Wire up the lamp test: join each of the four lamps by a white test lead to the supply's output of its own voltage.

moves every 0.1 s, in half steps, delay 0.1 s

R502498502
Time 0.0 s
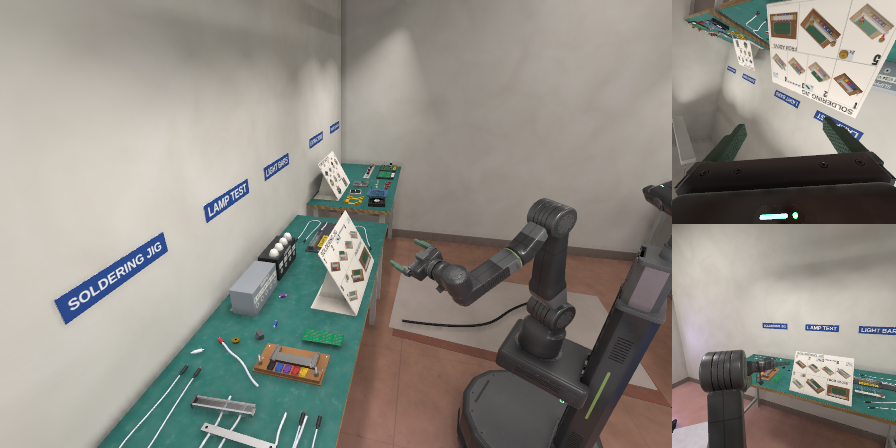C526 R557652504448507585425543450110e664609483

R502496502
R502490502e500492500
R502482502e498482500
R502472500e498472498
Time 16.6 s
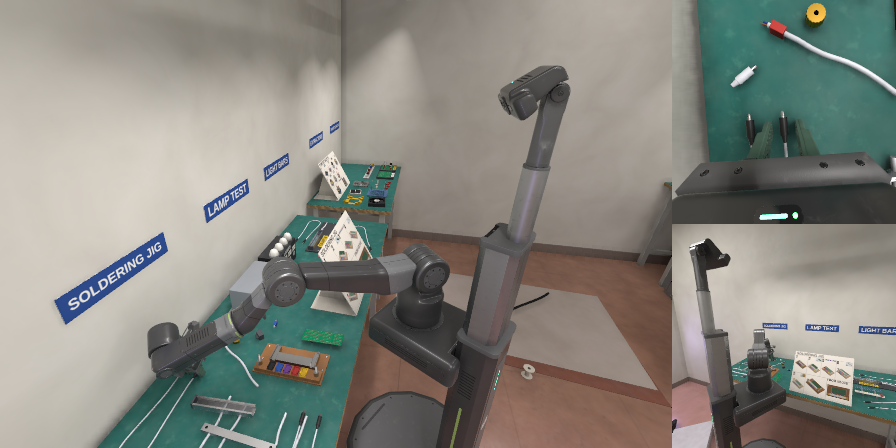C526 R385724437508594534597500477032e463629430

hold
hold
hold
hold
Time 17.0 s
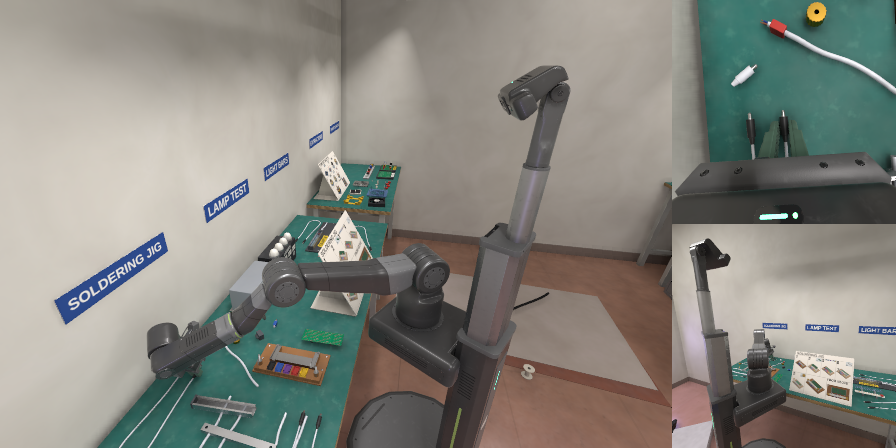C526 R385724437508594534597500477011e463630430

hold
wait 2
R504482500
R504462500
R502434500498498502500
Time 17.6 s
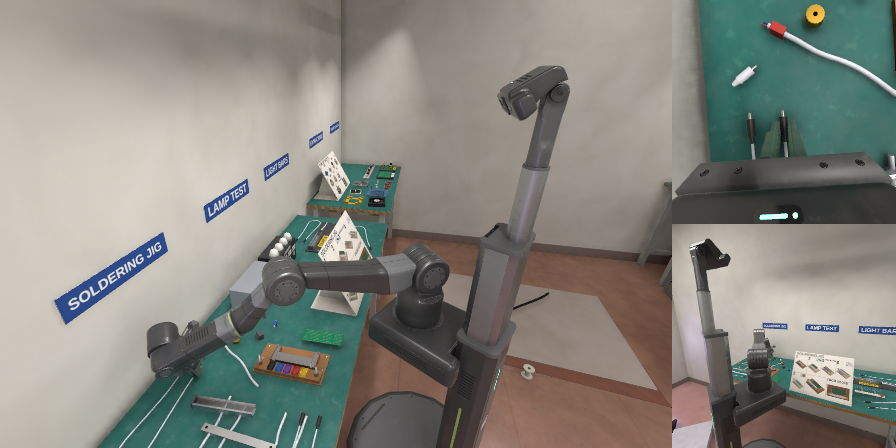C526 R385722437508594534597500477010e463629430

R502416500498494502500
R500398500498486502500
R498390500497478504500
R496384500497472506500
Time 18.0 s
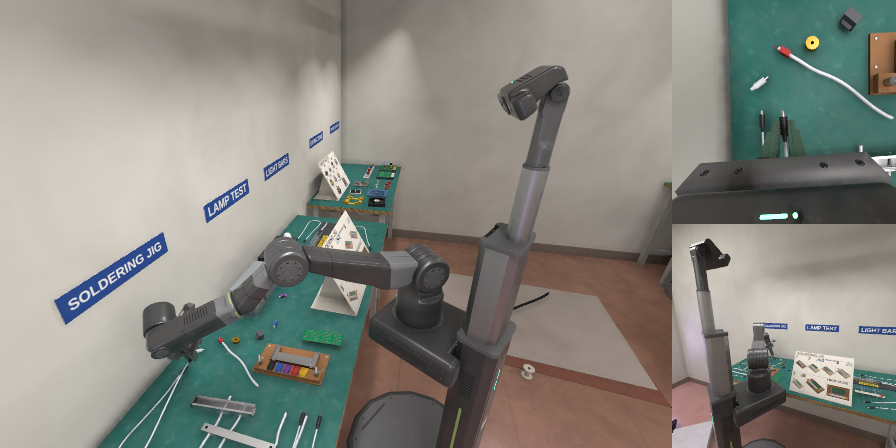C526 R385704437504594533599501485010e466614431

R494382501497466508500
R494384499497462508500
R494384499499460508500
R494386499501460510500
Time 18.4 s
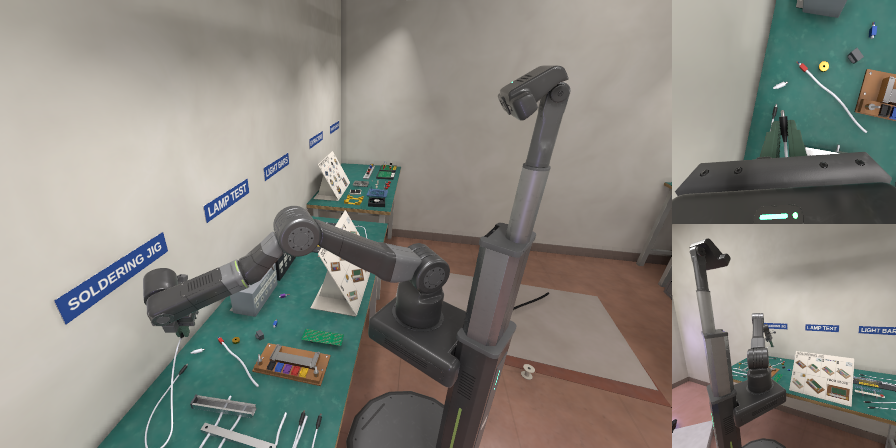C526 R383676437488595529599508514010e476589434

R494384499501462510500
R494384501501462510500
R494384501503460512500
R494384501505460511500
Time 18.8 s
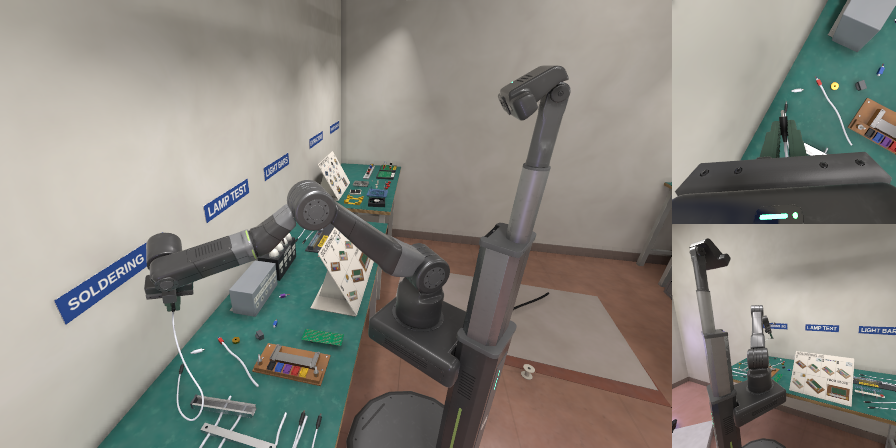C526 R381654437475593525591514539010e483578437

R494384499505462511500
R492384499508462513500
R494384499510462513500
R494384499510464513500
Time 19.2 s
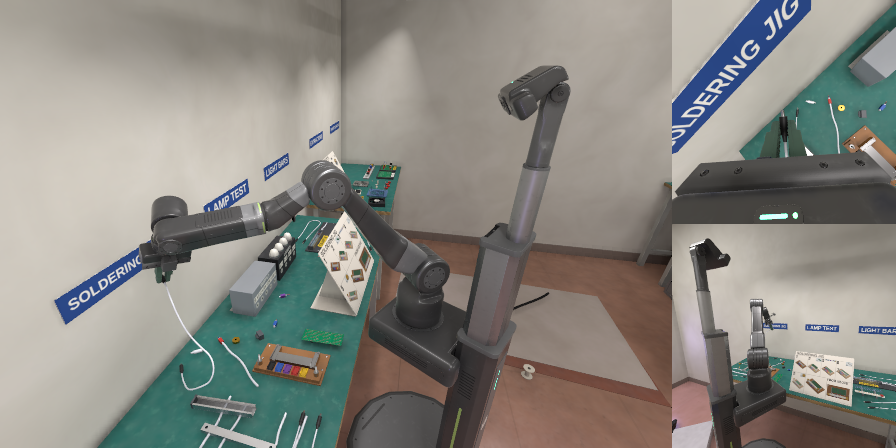C526 R379630437460589520574519564010e492567440

R494382499510464513500
R494382501512464515500
R496382500514464516500
R496382499514466516500
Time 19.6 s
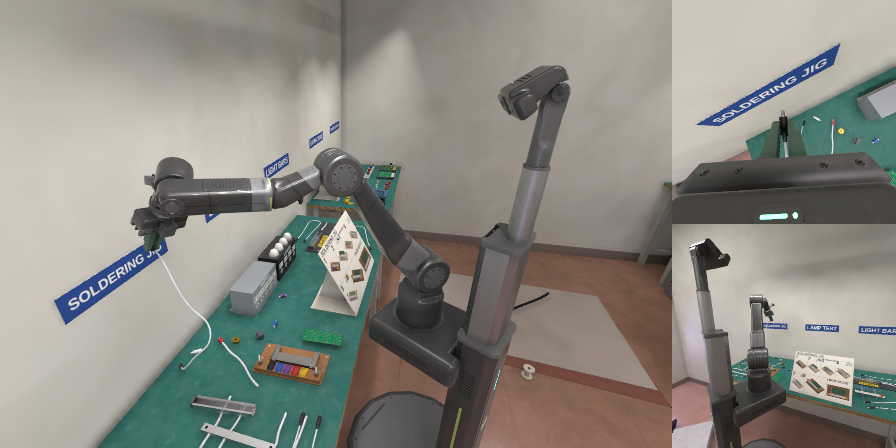C526 R377605436446583515552519583010e499560443

R494384499516466516500
R494384501518466516500
R494384501518468516500
R496388500516470516500
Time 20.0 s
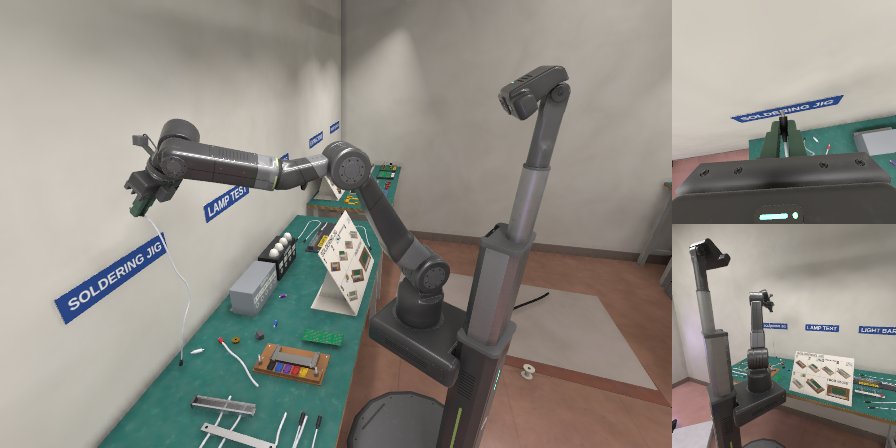C526 R376580436434574509527512595010e503556444

R498398500516474516500
R498416500514478512500
R498438500511484511500
R498460500507490507500
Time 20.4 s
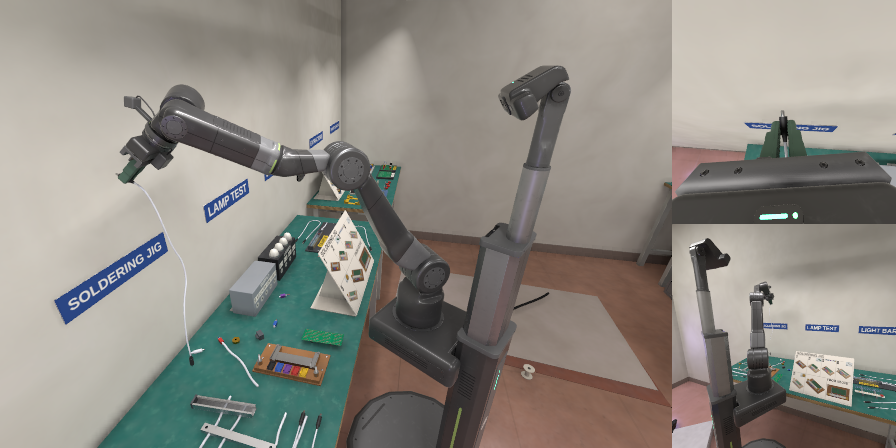C526 R375560436426567504508503600010e503556445

R502474500504494503500
R502486500
R502492500500498502500
hold
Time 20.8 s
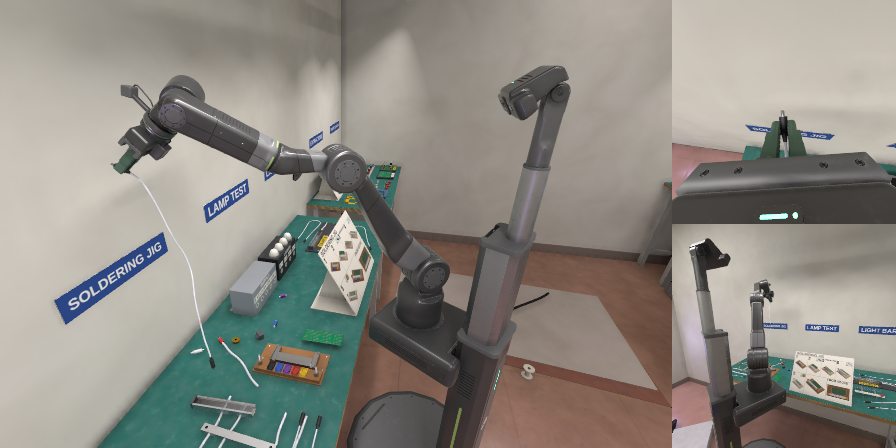C526 R374556436424565503504500600010e501558444

hold
hold
hold
hold
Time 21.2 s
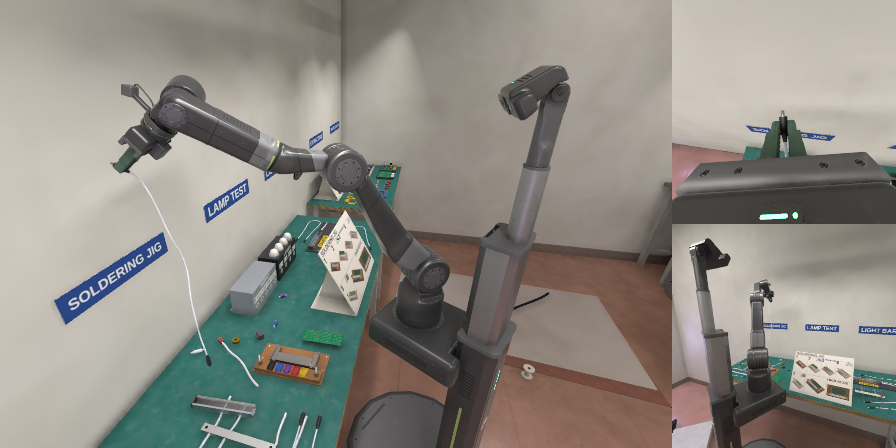C526 R374555436423564503504500600010e502557445

R504498501
R506500501
hold
hold
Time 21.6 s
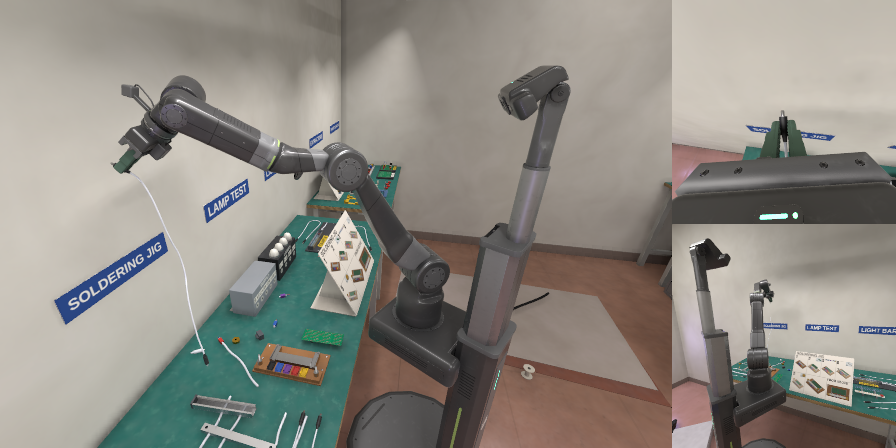C526 R374555436423564503504500600010e502557445

hold
hold
hold
hold
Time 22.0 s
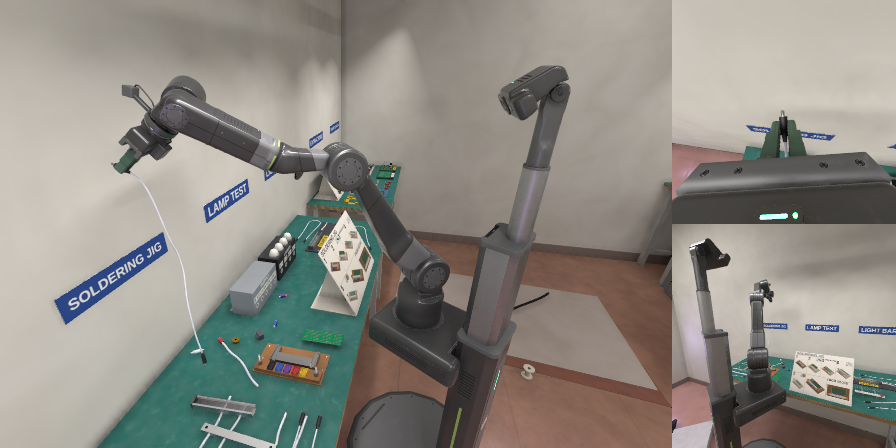C526 R374555436423564503504500600010e502557445

hold
hold
hold
hold
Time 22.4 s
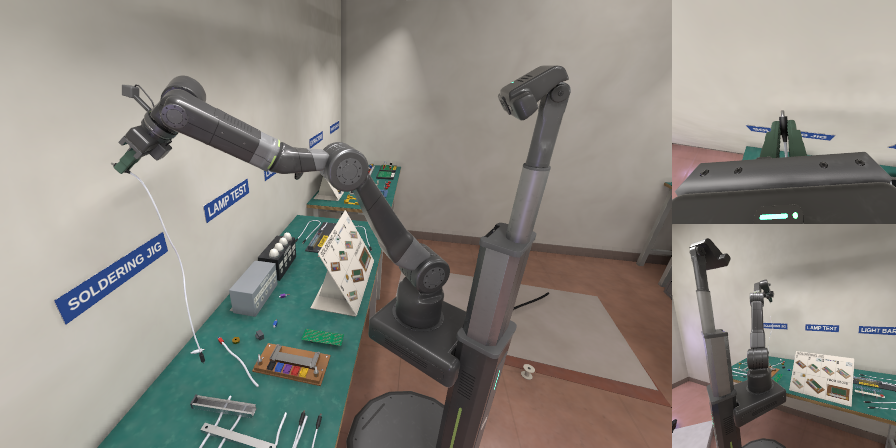C526 R374555436423564503504500600010e502557445

hold
R512498515500502500500
R524498531500504498500
R540496549500506498500
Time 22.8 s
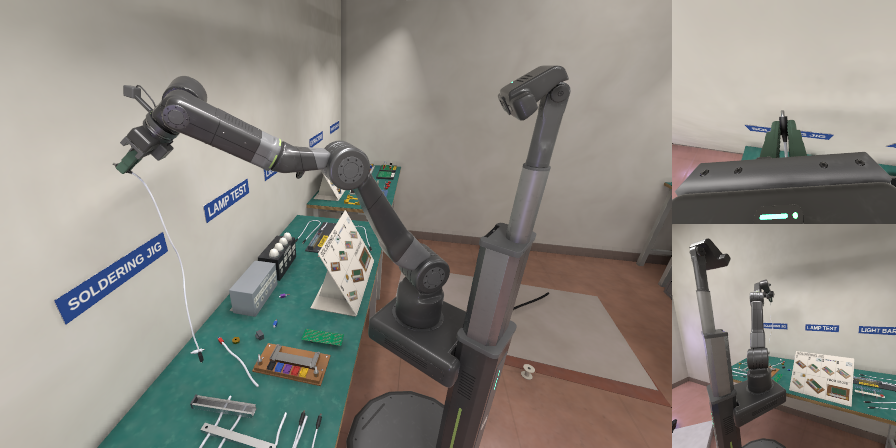C526 R375556437424565504505500600010e503556445

R550496562500506496500
R560496575499508494500
R565498585499510494500
R570498590501510494500
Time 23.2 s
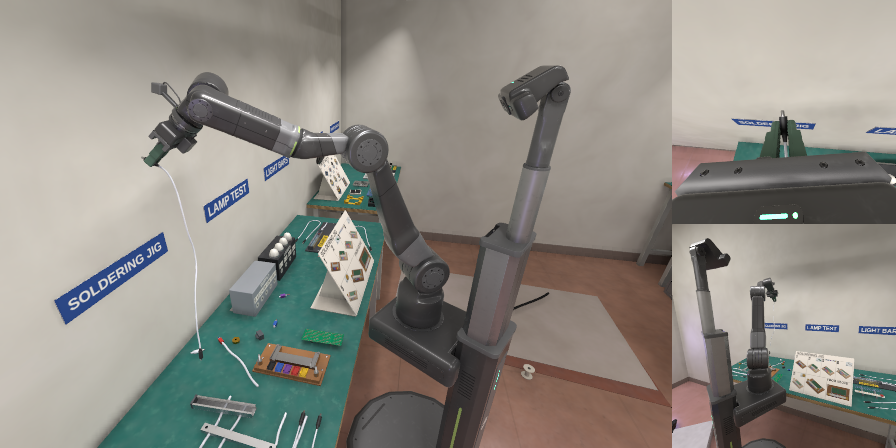C526 R386555452426567507510501600010e514548452

R570496590501510494500
R566498590499510494500
R562500591500510496500
R558498593500508496500
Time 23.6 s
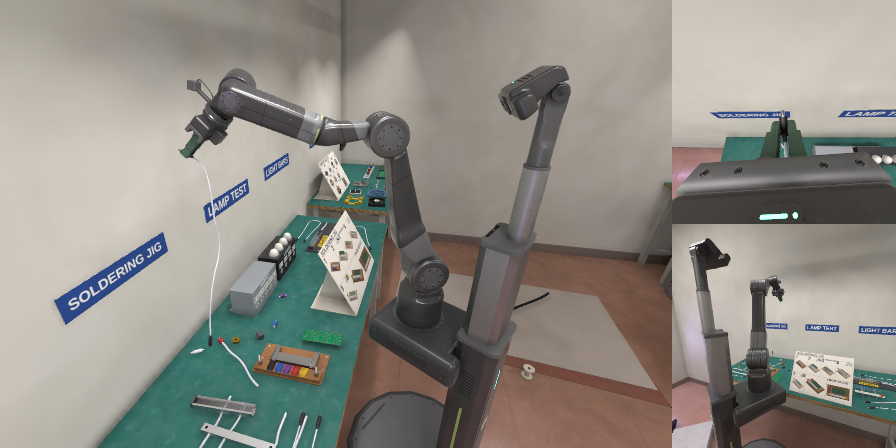C526 R400555471429569512517500599010e528541460

R554498596500508496500
R549500599500506496500
R543502599501504496500
R539500602502504498500
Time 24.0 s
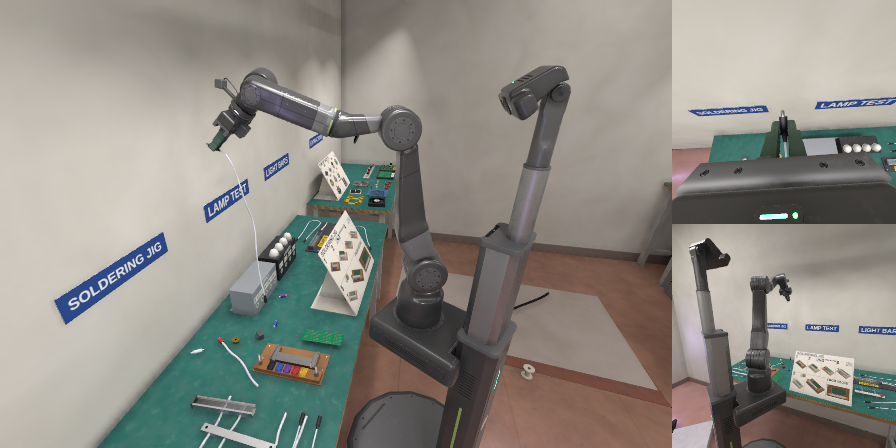C526 R410556492431571515522500598010e537538465

R535502602500504498500
R531502603
R527502605
R523502606
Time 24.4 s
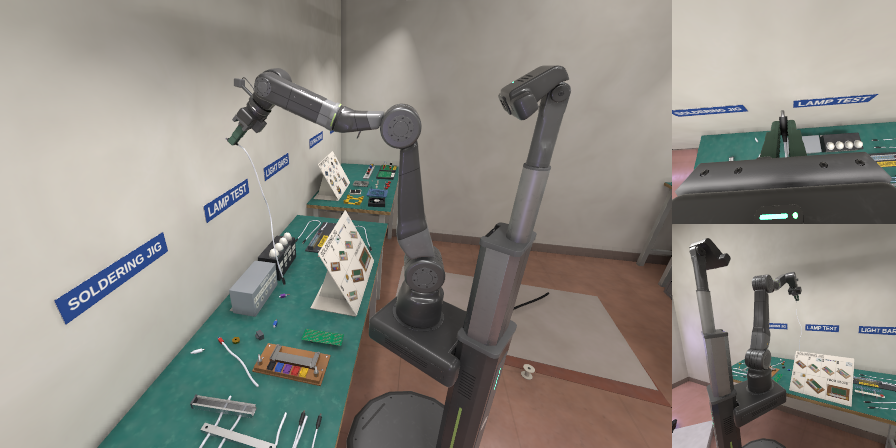C526 R418556517433572516523500597010e539538471

R523502606
R523504606
R523502606
R521504606
